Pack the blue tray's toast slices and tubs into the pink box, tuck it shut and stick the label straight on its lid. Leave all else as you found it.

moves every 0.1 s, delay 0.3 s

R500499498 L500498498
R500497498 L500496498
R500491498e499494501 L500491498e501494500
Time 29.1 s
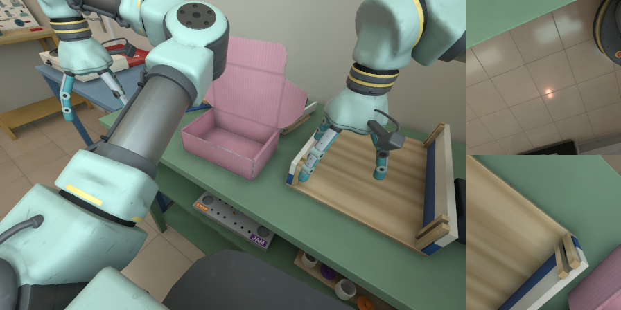C541 R550566322500600500411500546142t500418647i571541647m429541647e601519275 L423558359500600500589500453142t500582647i571459647m429459647e486517335 E528542

R500483499e500486501 L501484498e501486500
R500475499e500478501 L501475498e501478500
R501470498e499473500 L500469498e500473499
R501470498e499473500 L500469498e500473499
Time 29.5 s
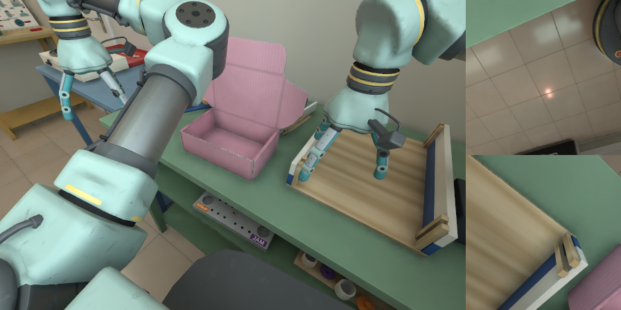C541 R550566322500600500411500546142t500418647i571541647m429541647e601519275 L423557359500600499589500454142t500582647i571459647m429459647e486517334 E528542

R501472498e499475500 L500472499e500474500
R500473499e499476501 L501473499e501475500
R500474499e499476501 L501474499e501476500
R500475498e500477501 L501474498e501477500
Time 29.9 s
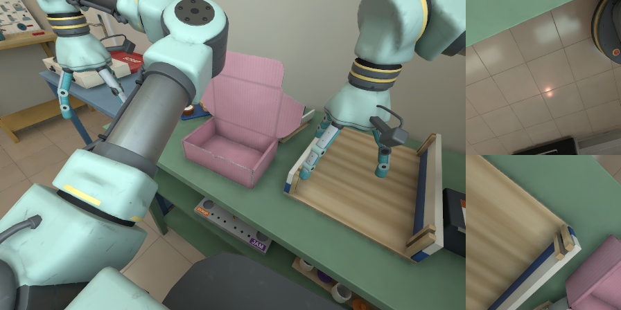C541 R550565322500600500411500546142t500418647i571541647m429541647e601518275 L423556359500600500589500454142t500582647i571459647m429459647e485516334 E528542

R501476498e500477501 L500475498e501478501
R501475498e500477501 L500474498e501477501
R501474498e500476501 L500474498e501476501
R500476498e500477502 L500476498e501477501
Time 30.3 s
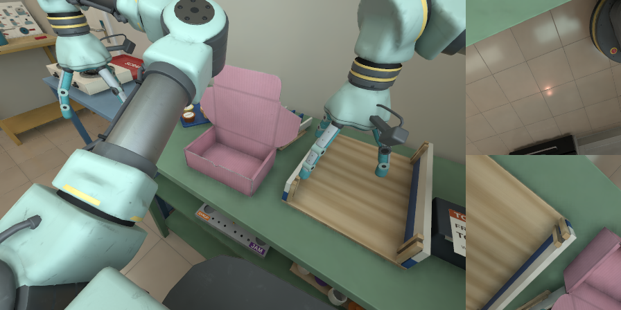C541 R550565322500600500411500546142t500418647i571541647m429541647e601518275 L423556359500600500589500454142t500582647i571459647m429459647e486516334 E528542

R500481498e501481502 L500481498e502482502
R500489499 L501488499
L501495499
hold
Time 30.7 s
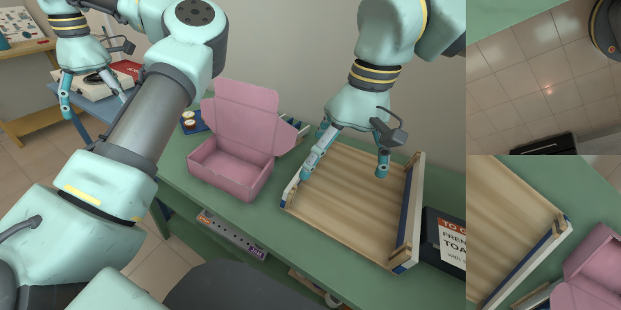C541 R550566322500600500411500546142t500418647i571541647m429541647e601519275 L423557359500600500589500453142t500582647i571459647m429459647e486517335 E528542

hold
hold
hold
B500501499
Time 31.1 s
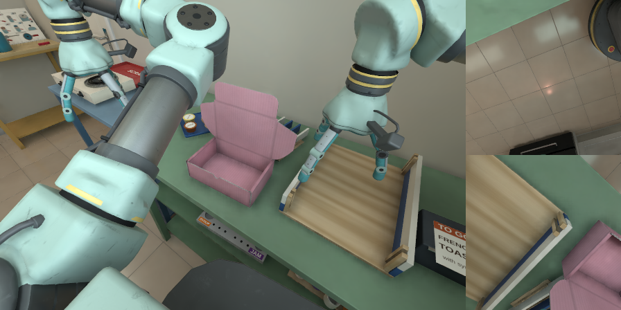C541 R550567322500600500411500546142t500418647i571541647m429541647e601519275 L423558359500600499589500454142t500582647i571459647m429459647e486517335 E528542

B499507496
L500498498 B498515490
B497525484
B497534478
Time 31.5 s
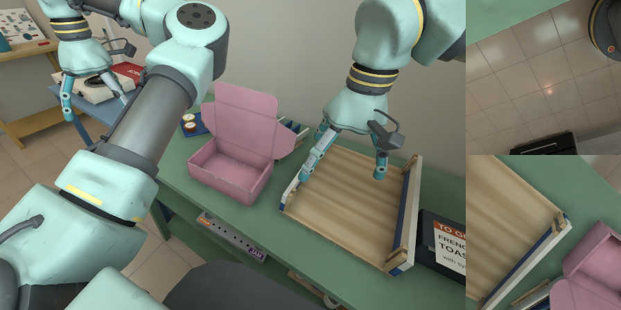C541 R550566322500600500411500546142t500418647i571541647m429541647e600519275 L423557359500600500589500454142t500582647i571459647m429459647e485517335 E528542

B496542474
B495548470
B495554466
R500499498 B495558462
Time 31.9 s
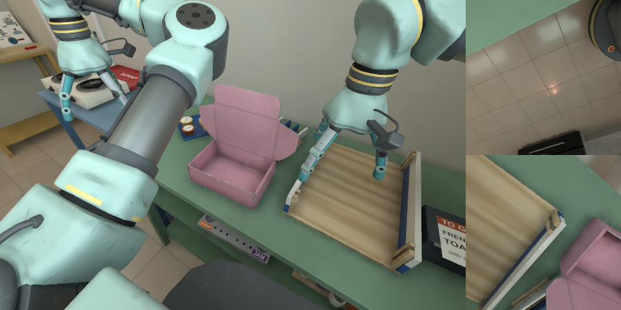C541 R550566322500600500411500546142t500418647i571541647m429541647e600519276 L423557359500600500589500454142t500582647i571459647m429459647e484517335 E528542

B495561461
B494562461
B494562460
B495560461
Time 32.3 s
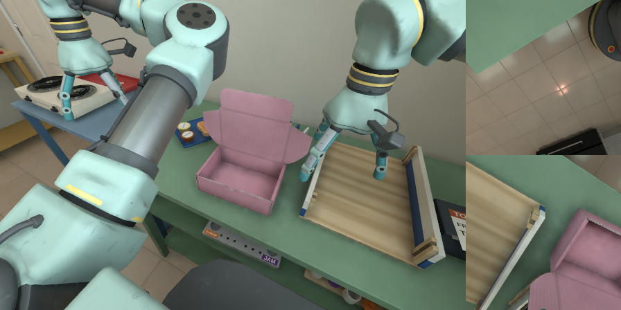C541 R550566322500600500411500546142t500418647i571541647m429541647e601519275 L423557359500600500589500454142t500582647i571459647m429459647e486517335 E528542

B495557463
B495553466
B495548469
B496541474
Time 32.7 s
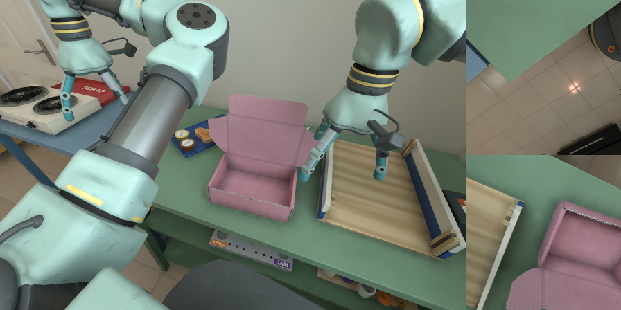C541 R550566322500600500411500546142t500418647i571541647m429541647e602519275 L423558359500600499589500454142t500582647i571459647m429459647e487517335 E528542

B497533479
B498524485
B498515490
B499507496
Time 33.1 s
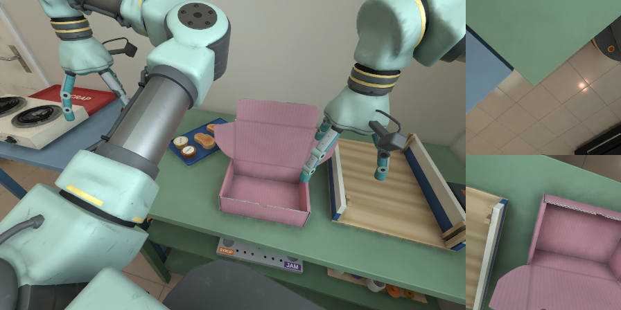C541 R551566322500600500411500546142t500418647i571541647m429541647e603519274 L424558359500600499589500454142t500582647i571459647m429459647e488517334 E528542

hold
hold
hold
hold
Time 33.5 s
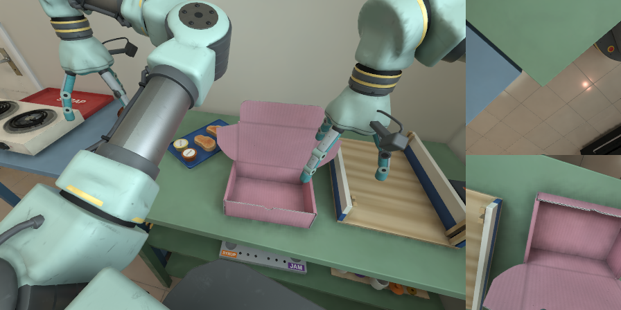C541 R551566322500600500411500546142t500418647i571541647m429541647e602519274 L424557359500600500589500454142t500582647i571459647m429459647e487517334 E528542

hold
R500499498500498500500t500508500i493496500m507496500 L498499501500499503500t500492500i493504500m507504500
R503499497501496501500t500512500i490494500m510494500 L498499504501498507500t500488500i489506500m511506500
R506499496501492501500t500511500i490494500m510494500 L497502513501496513500t500489500i490506500m510506500
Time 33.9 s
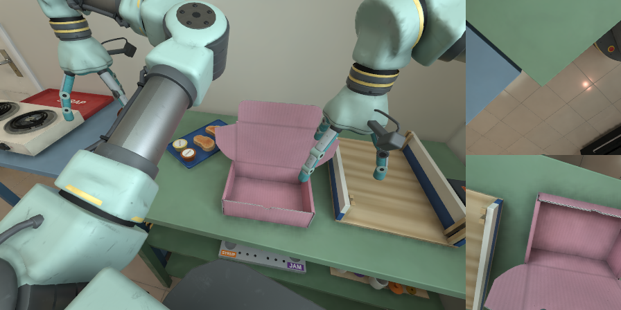C541 R550566322500600500411500546142t500418647i571541647m429541647e601519275 L423557359500600500589500454142t500582647i571459647m429459647e486517335 E528542

R507499495501488502500t500508499i491495499m509495499 L495506522501494519500t500491500i491505500m509505500
R508500494502483502500t500506500i491495500m509495500 L492511533501493525500t500494500i490506500m510506500
R509500494502480503500t500505500i491495500m509495500 L490514539502492529500t500495500i490506500m510506500
R510500493503478503500t500506500i490494500m510494500 L488515542503493531500t500495500i491505500m509505500
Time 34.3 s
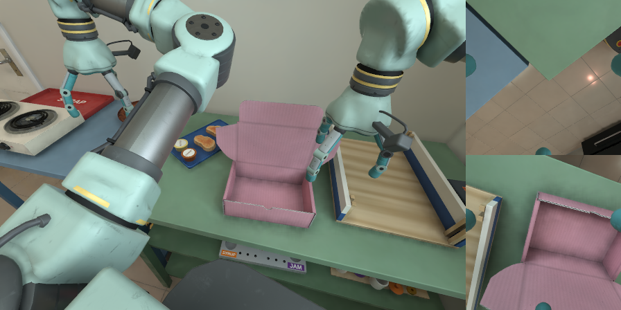C541 R552566322499600501408499538120t500431647i559534647m441534647e603519274 L421559364486599500590512458121t500569647i559466647m441466647e489524336 E528542

R510500492503477503500t500507500i490494500m510494500 L487515540503494532500t500493500i490506500m510506500
R510500491503477502500t500508500i490494500m510494500 L485514537504495533500t500492500i490506500m510506500
R510500492503477502500t500508500i490494500m510494500 L483513535505496533500t500492500i496502500m504502500
R510500492504477502500t500508500i490494500m510494500 L481511532505498533500t500492500i496502500m504502500
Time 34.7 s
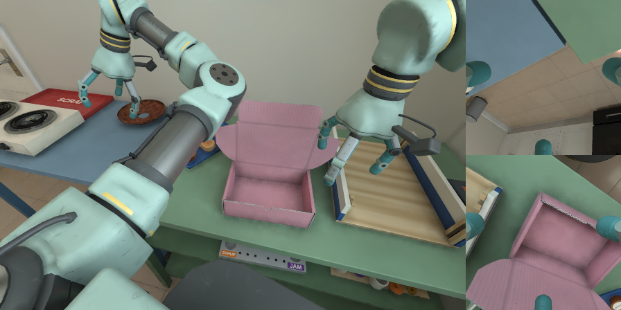C541 R555567320495600503401494513097t500439647i547527647m453527647e608520270 L416564378451587499582546466098t500561647i548473647m452473647e492544339 E528542

R510500493504477502500t500508500i490494500m510494500 L480510530504500533500t500491500
R510500493504477502500t500509500i489494500m511494500 L479508528504501534500t500503500i498501500m502501500
R510499493504477502500t500511500i489494500m511494500 L477505526504503534500t500495499i488507498m512507498
R510500492505477502500t500512500i489494500m511494500 L477503525503504533500t500497500i499501500m501501500
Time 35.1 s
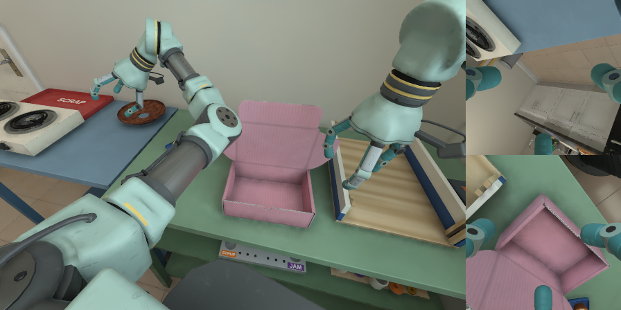C541 R558567317491599505402492483073t500449647i536520647m464520647e613522266 L408568391420560500558577472082t500551647i541476647m459476647e488566339 E528542

R510500492505477501500t500512500i495497500m505497500 L477500523502506533500t500491499i492505499m508505499
R510500492505477501500t500512500i495497500m505497500 L479498522501507532500t500497500i505497500m495497500
R510499493505477501500t500513500 L481496522500509532500t500499500
R510500493506477501500t500503499i494497498m506497498 L484494522499511532500
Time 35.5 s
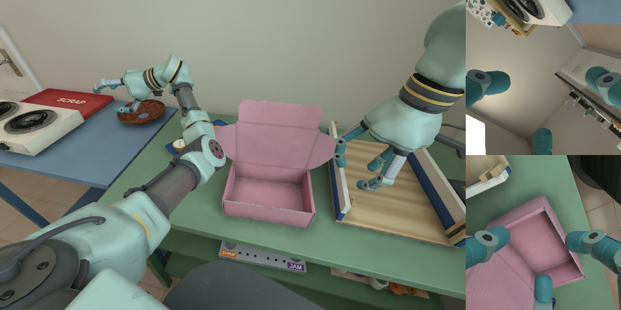C541 R562568315487599508411492455046t500463647i524514647m476514647e617523261 L399569401403522505520594473070t500547647i536479646m464479646e477585338 E528542

R511500493506477501500t500510496i484491493m516491493 L486493521498512532500
R511500492506477501500t500503499i497498499m503498499 L489491521496513531500
R510500492506478501500t500511497i491495496m509495496 L492489520495513531500
R510500492506478501500t500498502i508505503m492505503 L495489520494514530500
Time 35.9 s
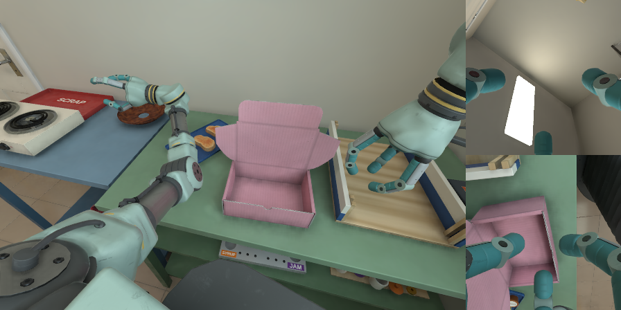C541 R565568314483598510428495431028t500473646i517510645m483510645e622524256 L393566410403482517478594472075t500546647i539477646m461477646e462598334 E528542

R510500493507478500500t500498502i507504503m493504503 L498490520492514530500
R511500493507477500500 L502492519490514529500
R511500493507477500500 L505494519489514529500
R511500492507478500500 L509497518487514528500
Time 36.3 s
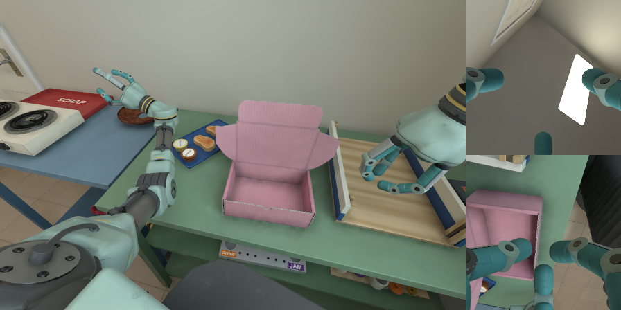C541 R569568312479597512450500413026t500477646i517510645m483510645e626526251 L391562419420450535441576473076t500546647i540477646m460477646e444605329 E528542

R510500492508478500500 L512500518486514528500
R511500492508478500500 L516503517484513528500
R511500493508478499500 L519505516483513528500
R511501493508478499500 L522508515482512528500
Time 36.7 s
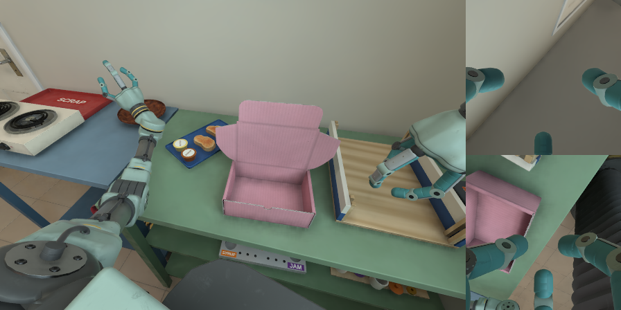C541 R573569309475596515476509403031t500476647i520512647m480512647e629528246 L395561427449434555414546476076t500546647i540477646m460477646e427606324 E528542

R510501492508478499500 L525512515482512527500
R510501492509478499500 L527516513481511527500
R511500493509478499500 L530520511481510527500
R511500493509478499500 L533523509481510528500
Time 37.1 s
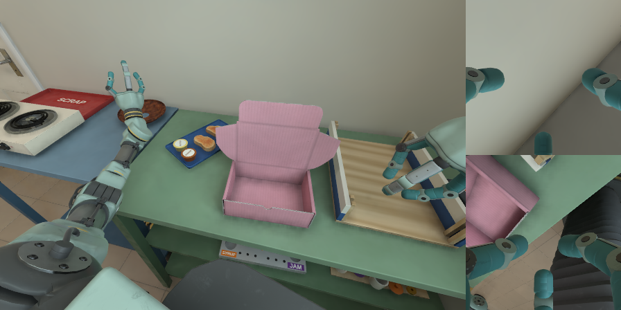C541 R576569308472594517504519402031t500476647i520512647m480512647e633530241 L403565434482436575402509484076t500546647i540477646m460477646e412602319 E528542

R511500493509479499500 L535526507481509527500
R510500493510479499500 L536529504481509528500
R510500492510479499500 L538531502481508528500
R510500492510479498500 L539530500482508529500
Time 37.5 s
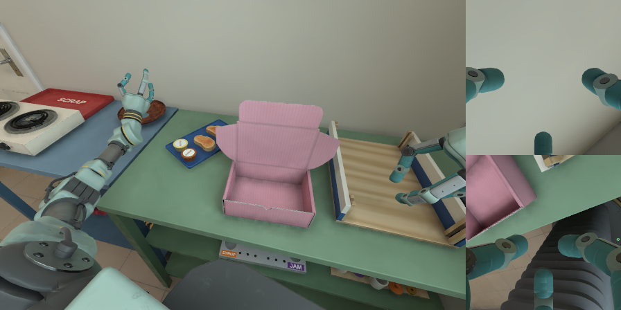C541 R580570306468593519531529409031t500476647i520512647m480512647e635533236 L415574439511455589404473498076t500546647i540477646m460477646e402595317 E528542

R510500493510479498500 L539527499483507529500
R509500494509481498500 L537523498484506529500
R508500495508485499500 L535519498483505528500
R506500495505489499500 L528514499482504526500e505489511
